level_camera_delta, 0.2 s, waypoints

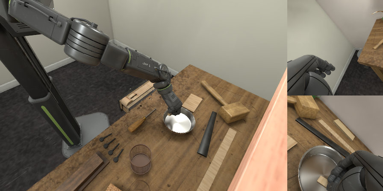R 137 543 411, -2 100 1, 75 2 -67, 0, tips 13 35 104, 19 46 103, 6 49 105, -9 36 47, -18 35 43. L -114 50 809, 0 100 0, -95 0 -31, 81, tips 13 10 103, 18 -89 104, 3 -90 105, -11 -90 102, -24 -88 86. Camera 1518, 0 73 68, 100 -1 0

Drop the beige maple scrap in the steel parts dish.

R521535480498501498500t501512495i500499500m499493497r500500500l501499501 L500500500
